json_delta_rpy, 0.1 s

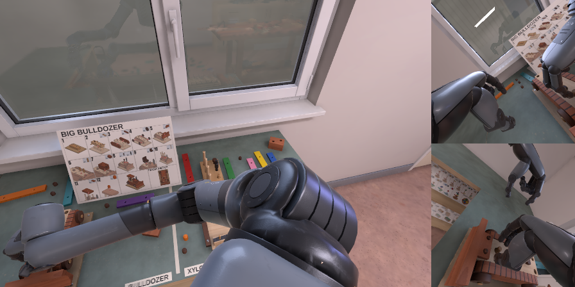R 634 18 107, 8 0 -100, 85 52 7, 25, tips 18 25 123, 25 67 125, 6 67 125, -13 40 67. L 742 123 176, 24 -24 -94, -68 65 -34, 35, tips 17 -11 123, 27 -81 125, 6 -44 75, -13 -41 67. Base. Head -58 42. Camera 95 -71 727, 39 -63 -67, -85 -53 0

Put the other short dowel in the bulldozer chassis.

{"right": {"position": {"x": -1.4, "y": -3.6, "z": 12.1}, "rotation": {"roll": 0.0, "pitch": 0.0, "yaw": -0.5}}, "left": {"grip": 0.37}}
